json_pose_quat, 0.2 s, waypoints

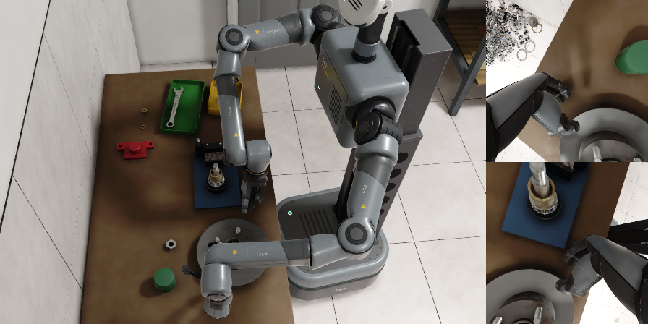R 421 160 52, 33 62 -71, -34 -63 -70, 39, tips 17 19 123, 26 75 124, 6 75 124, -13 40 67. L 557 411 49, -34 -62 -71, -33 -62 71, 52, tips 17 -12 124, 27 -81 125, 6 -81 125, -13 -40 66. Base. Camera 638 984 1426, -15 -58 -80, -97 23 1
{"right": {"position": [0.421, 0.160, 0.052], "rotation": [0.369, -0.897, 0.225, -0.094], "gripper": 0.039, "thumb": [0.017, 0.019, 0.123], "index": [0.026, 0.075, 0.124], "middle": [0.006, 0.075, 0.124], "ring": [-0.013, 0.040, 0.067]}, "left": {"position": [0.557, 0.411, 0.049], "rotation": [0.370, 0.896, -0.226, -0.097], "gripper": 0.052, "thumb": [0.017, -0.012, 0.124], "index": [0.027, -0.081, 0.125], "middle": [0.006, -0.081, 0.125], "ring": [-0.013, -0.040, 0.066]}, "base": [0.000, 0.000, 0.000]}

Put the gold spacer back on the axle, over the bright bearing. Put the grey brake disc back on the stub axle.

{"right": {"position": [0.422, 0.162, 0.045], "gripper": 0.029, "thumb": [0.017, 0.024, 0.123], "index": [0.026, 0.069, 0.124], "middle": [0.006, 0.071, 0.124], "ring": [-0.013, 0.041, 0.067]}, "left": {"position": [0.557, 0.409, 0.043], "gripper": 0.035, "thumb": [0.017, -0.023, 0.124], "index": [0.026, -0.071, 0.125], "middle": [0.006, -0.070, 0.125], "ring": [-0.013, -0.041, 0.066]}}
